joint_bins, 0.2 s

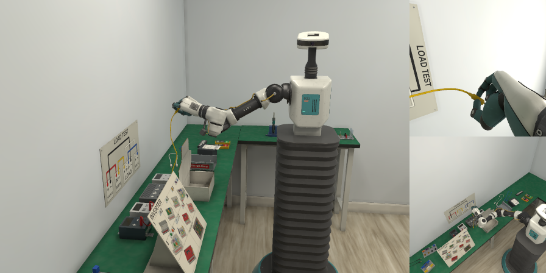R joints 9 60 99 -45 -107 27, 287 -655 505, -61 -75 -26, 45 -59 67, 0, tips 18 35 106, 19 55 108, 7 45 63, -10 43 56, -22 42 51. Torso joints 451. Base. Camera 2020 -213 920, -94 -16 -30, -17 99 -1

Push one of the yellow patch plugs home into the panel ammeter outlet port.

126 126 130 129 128 128 0 128 128 128 128 128 128 128 128 128 128 128 128 128 128 128 128 128 128 128
